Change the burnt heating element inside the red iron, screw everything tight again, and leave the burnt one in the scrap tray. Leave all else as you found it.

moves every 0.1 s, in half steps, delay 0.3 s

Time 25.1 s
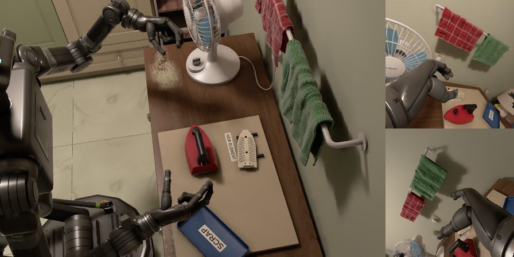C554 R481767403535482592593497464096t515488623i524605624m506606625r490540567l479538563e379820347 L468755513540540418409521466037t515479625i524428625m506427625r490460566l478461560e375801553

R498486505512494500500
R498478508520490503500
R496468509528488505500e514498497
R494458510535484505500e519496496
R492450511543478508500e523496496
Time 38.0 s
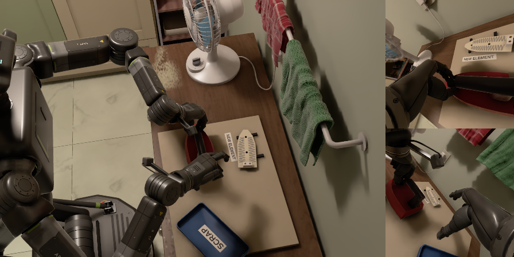C554 R496793423528593525569462561096t515488623i524605624m506606625r490540566l478539560e426785333 L484815476500600499436499423019t515470624i523435625m506436625r490457556l478458551e429765526

L497494504500526500500t500501500i500499500m500499500e497470520
L497494504500560500500t500501500i500498500m500498500
L499494503500590500500t500501499i500497500m500497500e477470570
L498496501498608501500t500505499i500495500m500495500r500501501l500501501
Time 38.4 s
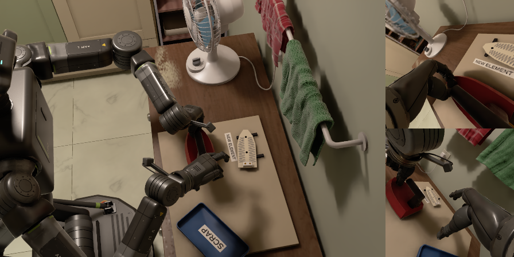C554 R496793422528593525569462561096t515488623i524605624m506606625r490540566l478539560e426785333 L484815476500600500467500406021t515472625i524435625m506435625r490457556l478458551e433759518

L498496501498616501500t500506499r500500503
L496496500500620500500t500504500m500497500r500501504l500502505
L498496501499618498500l500501504
L498498501499618498500t500498500i500501500m500503500r500502507l501501507
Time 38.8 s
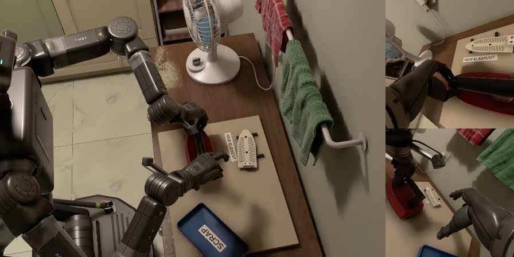C554 R495793423528593525569462561096t515488623i524605624m506606625r490540566l478539560e426786333 L484814476500600500423500436028t515475624i524431625m506432625r490457556l478459551e429753530

L498500501497604499500t500495500i500504500m500505500e461486549
L498500501497584499500
L500498500497550499500i500504500m500504500
L500498500499520498500t500497500i500504500m500503500
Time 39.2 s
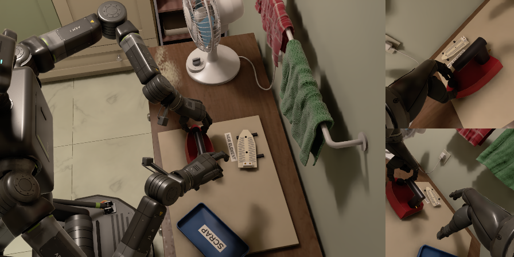C554 R495793423528593525569462561096t515488623i524605624m506606625r490540566l478539560e426786333 L484814476499600501401499512034t515478624i524429625m506429625r490459562l478461556e419752546

L499496498m500499500
L497496499500494500500t500497500i500499500
L497498499500470500500t500499500i499500500m500502500
L497498499500440500500t500498500i499502500r500500498l500500498
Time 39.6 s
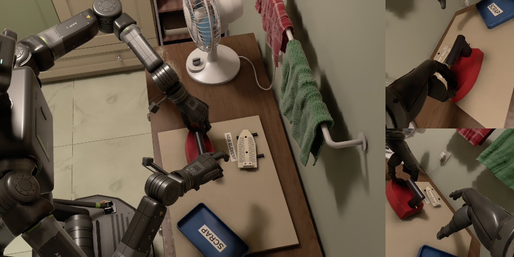C554 R496793423528593525569462561096t515488623i524605624m506606625r490540566l478539560e426785333 L484815476500600500413500549024t515474624i524434625m506435625r490459566l479461560e416750550

L498498501500410500500r500500497
L498498501500394500500t500498500i500503500m500504499l500500497e540512448
L498498501499382498500r500500497
L498498501501380497500t500497499i500503499l500499498e553514415
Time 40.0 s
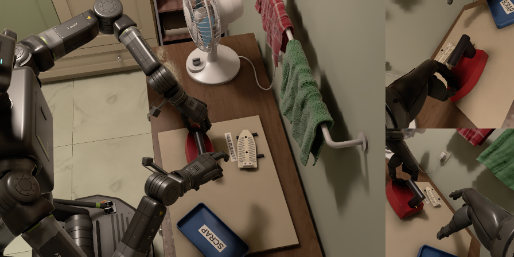C554 R495793423528593525569462561096t515488623i524605624m506606625r490540566l478539560e426785333 L484815476499600500405499531022t515472624i523434625m506434626r490459565l479461559e417751548

L498498501502380499500t501494499i500503499m500505499r500499498l500499498
L498498501500384500500r500499498e545520404
L497498502500396500500t501493499l500499498e534508414
L497498502501416502500t501495499m500503499e526486428
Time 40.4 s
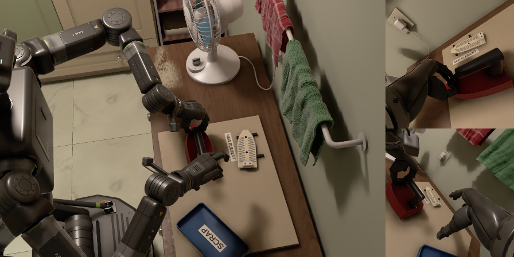C554 R495793423528593525569462561096t515488623i524605624m506606625r490540566l478539560e426785333 L484815476500600499410500457021t515472624i524436625m506436626r490459562l478461556e425754536

L497498502501450502500t500498500i500501500m500501500l501500500
L498498501500480500500t500501500i500499500m500499500r500500501l500501501
Lt500502500i500499500m500499500
Lt500502500i500498500m500498500
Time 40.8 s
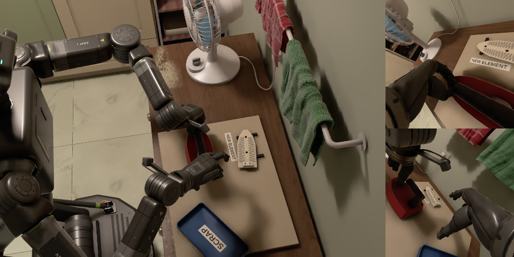C554 R496793423528593525569462561096t515488623i524605624m506606625r490540566l478539560e426785333 L484815476500600500460500408020t515472624i524436625m507436626r490459560l478459554e433755519

Lt500502500i500497500m500497500
Lt500505500i500494500m500493500r500500501l500500501
Lt500504500m500494499r500501503l501500502
hold
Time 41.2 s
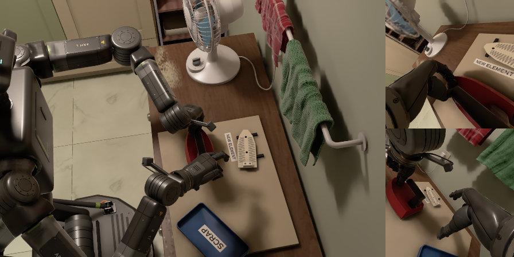C554 R495793423528593525569462561096t515488623i524605624m506606625r490540566l478539560e426785333 L484815476500600500469500405024t515474625i524435625m507435626r490459561l478460555e433755517

Lr500501503l500500502
L497496502500506500500l500500502
L497496502500530500500r500500502e496484521
L499496503500560500500
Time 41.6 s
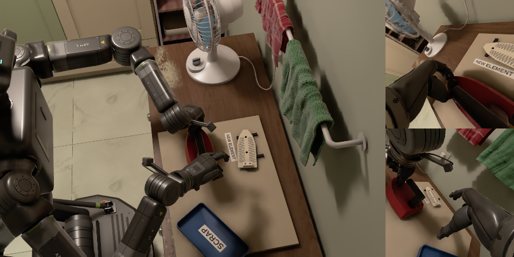C554 R495793423528593525569462561096t515488623i524605624m506606625r490540566l478539560e426785333 L484815476500600500468500405034t515478625i524429625m507428625r491459563l479460557e433755517

L499494503500588500500l500500501
L497494504500606500500e466474583
L497496502500616500500l500501501
L497498502500618500500e450480587
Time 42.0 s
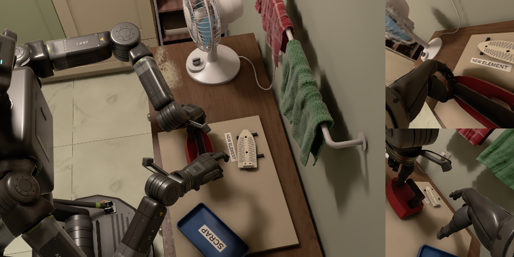C554 R496793422528593525569462561096t515488623i524605624m506606625r490540566l478539560e426785333 L484815476500600500450500413035t515478625i524429625m507428625r491460565l478460558e432752521

L497500499498618501500
L498500501497618499500t500496500i500503500m500503500e451486569
L498500501497604499500t500494500i500505500m500505500
L499498503497584499500i500505500
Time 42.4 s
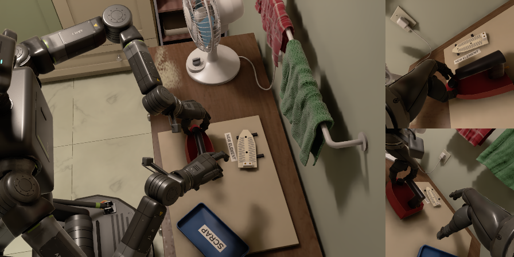C554 R495793423528593525569462561096t515488623i524605624m506606625r490540566l478539560e426785333 L484814476499600501404500472035t515478625i524429625m507428625r491460566l478461560e425748538

L501496502497548499500t500495500i500505500m500505500
L500498500499520498500i499501500m500501500
Lt501493498i499503499m499503499r499500498l501499498
L498500501500494500500r500500497
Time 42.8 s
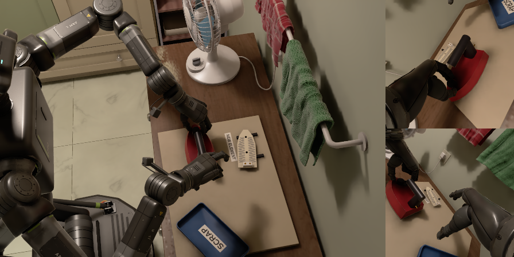C554 R495793423528593525569462561096t515488623i524605624m506606625r490540566l478539560e426786333 L484815476499600501409499542025t515473625i524433625m507432625r491460566l478461560e417745548

L497500502500470500500t500493498i500504499m500503499r500500497l501500497
L498498501500440500500r500500497l500500498
L498498501500412500500r500500497l500500498e527506466
L500498500500396500500t501495499r500500497l500500498
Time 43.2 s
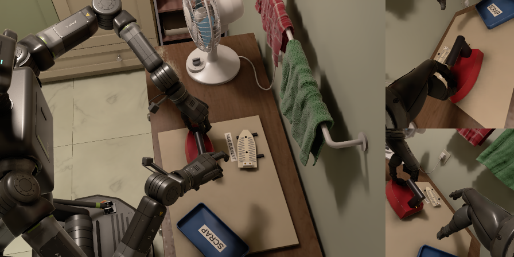C554 R495793423528593525569462561096t515488623i524605624m506606625r490540566l478539560e426786333 L484815476500600500413500549021t515471624i524435625m506434625r490460564l479460558e417745549

L500498500499386498500r500499498l500499498
L500498500499382498500e551516419
L499498503502382499500
L499498503503384501500t501494499r499499499l500499499e545516404
